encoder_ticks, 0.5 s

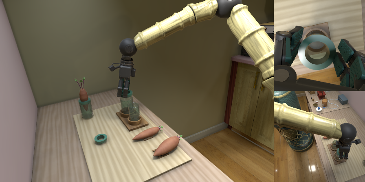R joints 153 33 15 95 138 56 11, 792 -382 161, 20 3 -98, 12 -99 0, 71. Torso joints 478. Camera 536 457 532, 20 -90 -39, -98 -18 -7
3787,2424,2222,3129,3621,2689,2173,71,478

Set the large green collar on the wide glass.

3776,2418,2209,3143,3616,2659,2179,65,478
